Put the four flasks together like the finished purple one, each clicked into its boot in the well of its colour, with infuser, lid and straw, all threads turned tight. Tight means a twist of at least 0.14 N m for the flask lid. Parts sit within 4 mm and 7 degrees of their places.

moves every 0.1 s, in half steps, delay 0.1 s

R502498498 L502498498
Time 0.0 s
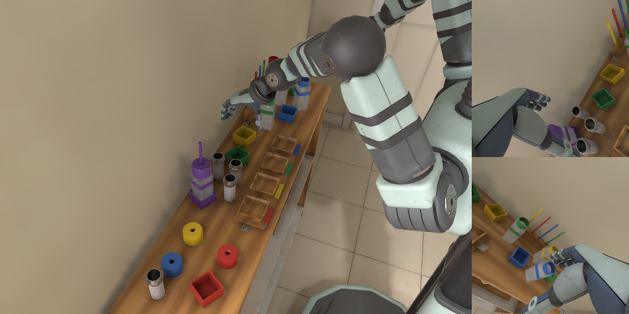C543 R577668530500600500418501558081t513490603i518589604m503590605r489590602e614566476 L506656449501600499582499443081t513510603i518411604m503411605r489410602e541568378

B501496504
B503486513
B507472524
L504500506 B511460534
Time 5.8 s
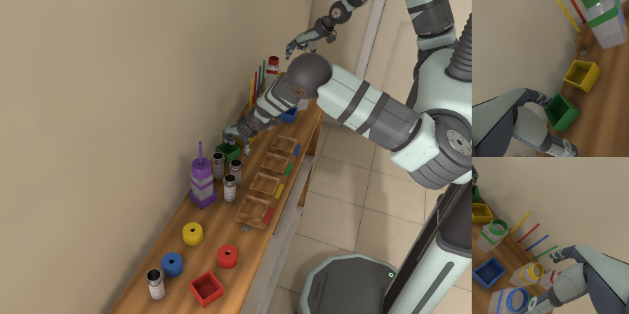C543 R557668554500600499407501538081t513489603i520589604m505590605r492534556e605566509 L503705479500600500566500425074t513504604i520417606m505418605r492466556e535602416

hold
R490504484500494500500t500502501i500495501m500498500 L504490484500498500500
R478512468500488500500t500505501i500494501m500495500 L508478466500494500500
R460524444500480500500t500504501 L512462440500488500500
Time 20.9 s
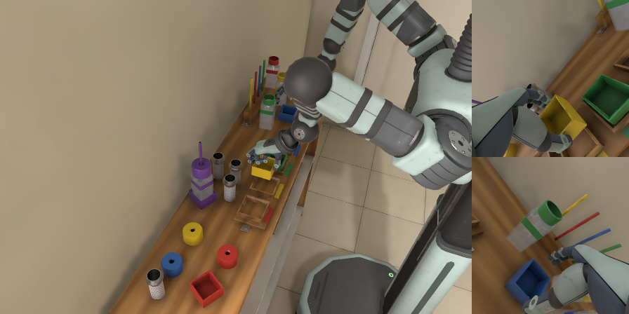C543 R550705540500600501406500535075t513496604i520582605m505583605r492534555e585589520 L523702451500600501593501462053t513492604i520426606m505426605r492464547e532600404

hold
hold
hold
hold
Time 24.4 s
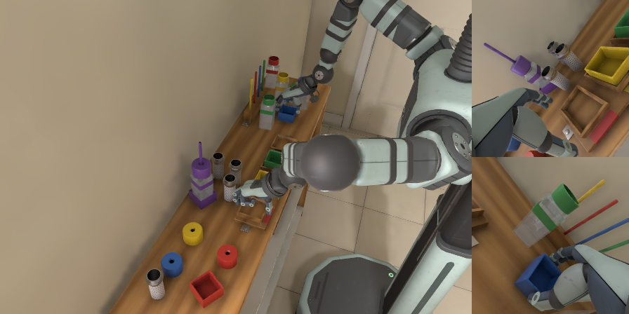C543 R549714540500600500407500537054t513506604i520572605m505572605r492534552e582597523 L510701410500600499588499452074t513504604i520417606m506417605r492466554e542607341

R504476498r500500498 L445500384500524502500
R512466484 L437504392500530502500e570564428
R522462462 L431506396500536500500e536544466
R528460430t500514499r500501498 L430506398500538500500
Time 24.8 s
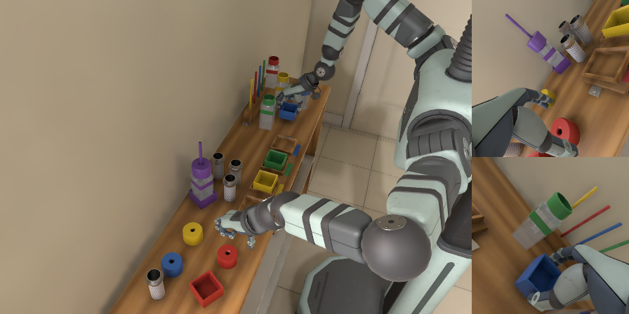C543 R551708537499600500407500537054t513506604i520572605m505572605r492534550e584591520 L497702386500600500576500436074t513504604i520417605m506417605r492466555e558620324

R526464404500500498500e486456416 L434506404500536502500
R505476390502500498500e469472382 L454508420498524502500
R481488386e465488368 L474508442498510500500
R457500392r500501499e474500400 L490504468500502500500
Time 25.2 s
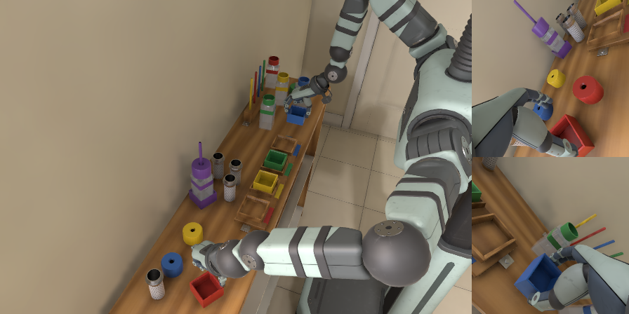C543 R553702516500600500407500537054t513506604i520572605m505572605r492535548e579584497 L484704367499600500561500421074t513504604i520417605m506417605r492466555e555619326

R448506402500502498500e484510448
R456508426e488514482
R472508454e488516494
R488506478e492512498
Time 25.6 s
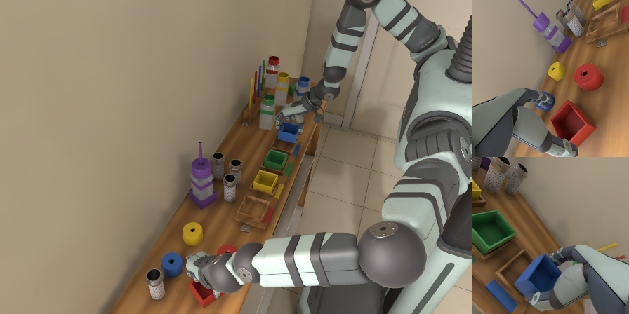C543 R543703497501600500407501537054t513506604i520572605m505572605r492536547e577587491 L483705364500600500561501421074t513504604i520417605m506417605r492466555e554619326

R498500492500500502500
hold
hold
hold
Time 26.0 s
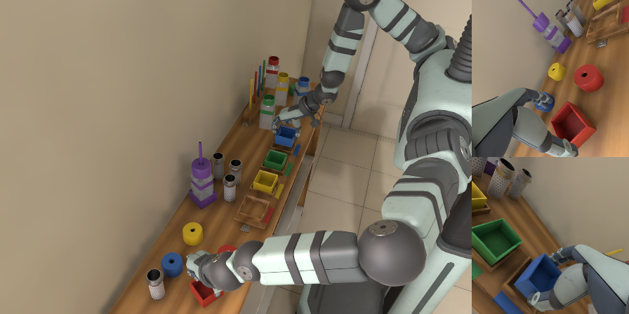C543 R542704495500600500407500537054t513506604i520572605m505572605r492536547e576587490 L483705364500600500561501421074t513504604i520417605m506417605r492466555e555619326

hold
R502500504 L504496502
R504500506 L506496504
R504498506
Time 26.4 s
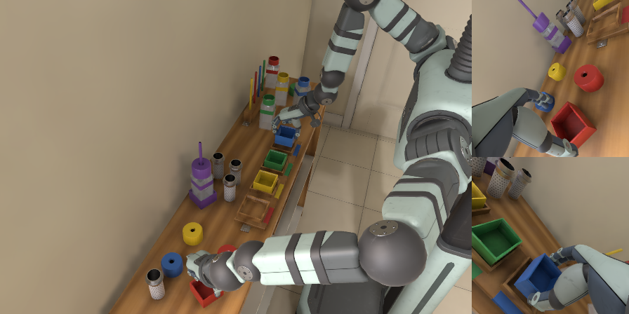C543 R542704495500600500407500537054t513506604i520572605m505572605r492536547e576587491 L484705365500600500561501421074t513504604i520417605m506417605r492466555e555619326

hold
hold
R502500500 L502498500t500499500
R500508498496500502500e494510514 L502508500500502500500t500497500i500503500m500503500
R498516496494502502500e490520526 L500518500498504500500t500495501i500502500m500502500
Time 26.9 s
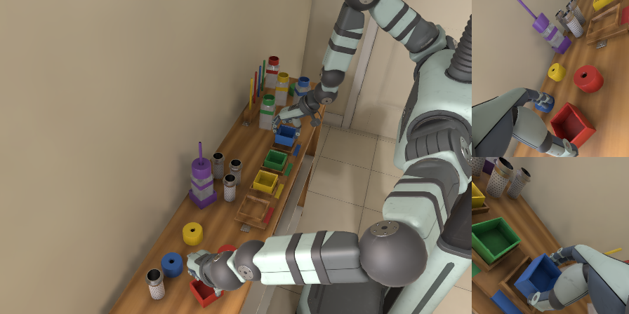C543 R542704496500600500407500537054t513506604i520572605m505572605r492536547e576588492 L484705365500600500561501421073t513504604i520417606m506417605r492466555e554619327

R498522498496502502500e486528530 L502528500t499499500i500500499m500501500
R500526502e486530520 L502532500i500501500m500501500
R502524502e486528506 L504526500500500500500i500501500
R502518500e490518500 L504516500
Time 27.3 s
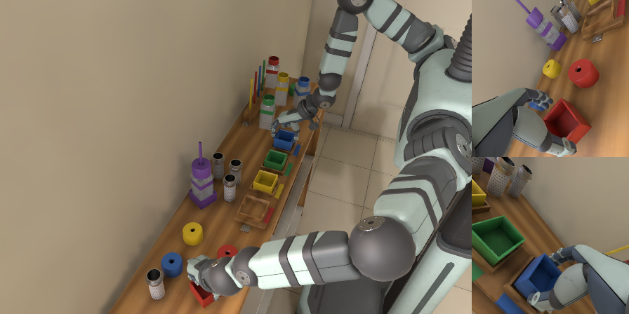C543 R541709495499600498408500538054t513506604i520572605m505572605r492536547e573593496 L483711365500600500559500420069t512501605i520419605m506419605r492466555e551621329

R504510498e492512500 L504506500
hold
hold
hold
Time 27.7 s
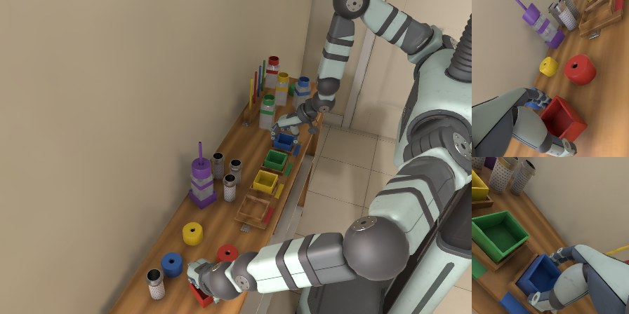C543 R541711495499600498408500538054t513506604i520572605m505572605r492536547e572595496 L483713365500600500559500420069t512502604i520420605m506420605r492466555e550621329

hold
hold
R502500500
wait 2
Rt501507500i500496500m499497500 Lt500496500i500504500m500503500
R502498498t501500500i500500501m500499500 Lt500495500i500505500m500505500
Rt500499500i500501500m500501500 Lt500495500i500505500m500505500
R504494500 Lt500495500i500505500m500505500
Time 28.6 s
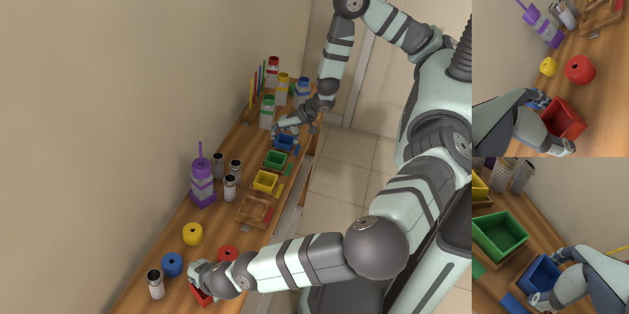C543 R541711495499600498408500538056t512505604i520573606m505573605r492536547e572595496 L483713365500600500559500420061t512498605i520424605m505423605r492466555e550621330

R504480500t500499500i500501500m500501500 Lt500495500i500505500m500505500
R502468502i500501500m500501500 Lt500495500i500505500m500505500
R502474502t500495500i500505500m500505500 Lt500499500i500501500m500501500
Rt500493500i500508500m500508500r500499504 Lt500494500i500502500m500502500
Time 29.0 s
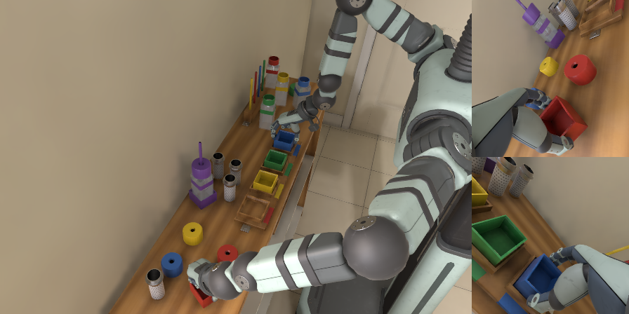C543 R541707495499600498408500538059t512503604i520574606m505574605r492536547e575590496 L483713365500600500559500420055t512495604i520428605m505428605r492466555e550621329

Ri500506500 Lt501489500i500504500m500504499r500500498
Rr500499505 Lt501485499i500506500m500506499
Rr500499505 Lr500500497
Li499508500m500507499
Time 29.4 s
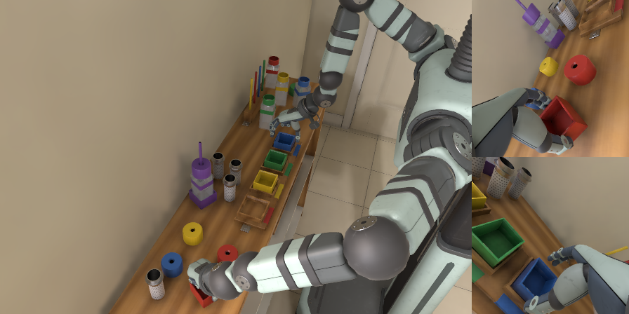C543 R541706495499600498408500538072t512497604i520581606m505582605r492534552e575590496 L483713365500600500559500420053t513494604i520428605m506428605r492466553e550621329

Lr500500498
Rr500500501 Lr500500498
hold
Lr500500498
hold
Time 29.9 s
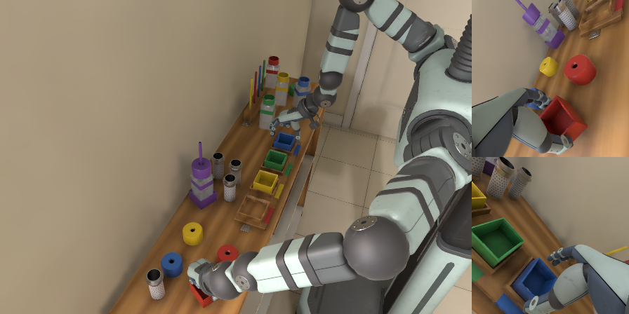C543 R541706495499600498408500538073t512497604i520581606m505582605r492534555e575590496 L483713365500600500559500420053t513494604i520428605m506428605r492466550e550621329

Lr500499498
R502496502t500502500m500498500
R498478514500494500500t500506500i500497499m500495500 L502486500
R492458528502486500500 L504472504t500486499r500499499
R480440546502474500500t500505500i500496500m500495500 L510454516500494500500
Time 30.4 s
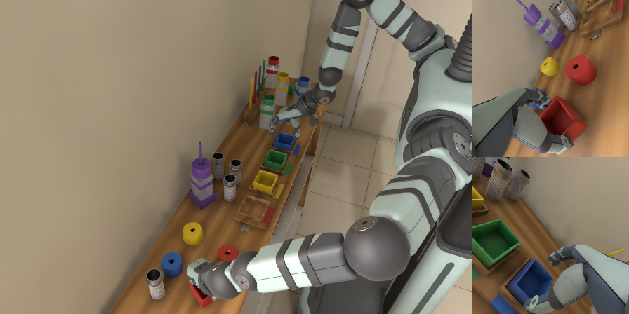C543 R540702497499600498406500534065t512501604i520578605m505578605r492534555e579586500 L483711365500600500559500420053t513494604i520428605m506428605r492465548e551620329

R470432560502464500500i500499500m500499500 L516444532500488500500
R464432574502462500500t500507501i500496501m500497500r500500499 L528440560500480500500
R466440582502468500500t500501500i500499500m500499500r500500501 L540446584500474500500
R472450584502478500500t500505500i500497500m500497500r500500499 L548464596500470500500
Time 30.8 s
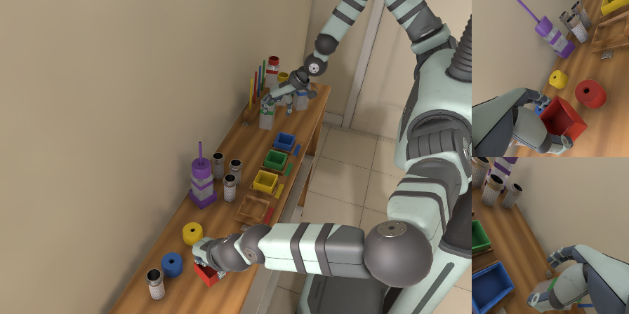C543 R532688512500600499400500509057t512506605i520575606m505575605r492534555e592579516 L488699377500600500570500429053t512494604i520428605m506428605r492464548e557618325

R480462582502488500500t500498500i500499500m501500500r500500501 L552486598500470500500
R490478564m500501500 L554504598500474500500
R496490542t500497500m500501500 L556512600502476500500
R500496522500500500500 L557514604502476500500
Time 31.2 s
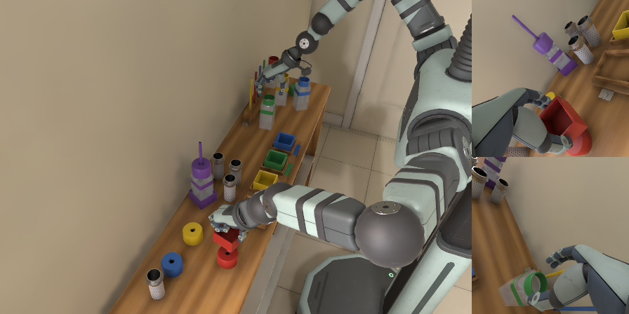C543 R529683526500600500400500504058t512505605i520574606m505575605r492534556e598579523 L500699398500600499583500444053t512494604i520428605m506428605r492464548e549610333

L554514602502478500500
L554512600500478500500
R502500500 L550508594500480500500e437474644
L540506576502486500500
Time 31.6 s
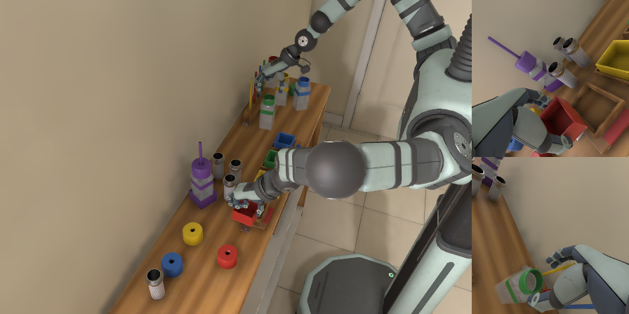C543 R529683527500600500400500504058t512504605i520574606m505575605r492534556e598579523 L511702419500600499591500458053t512494604i520428605m506428605r492464548e533603360

L526504550502490500500
L512502524
hold
hold
